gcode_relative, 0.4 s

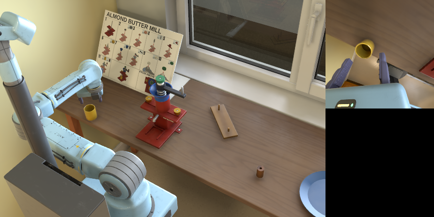R 412 455 103, 18 15 -97, 64 -77 0, 68. Camera -475 -620 1295, 56 46 -68, 58 -81 -7

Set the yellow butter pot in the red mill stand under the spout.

G91 G1 X-5.8 Y17.2 Z-15.0 A0.4 B-1.0 C4.1 S68.3
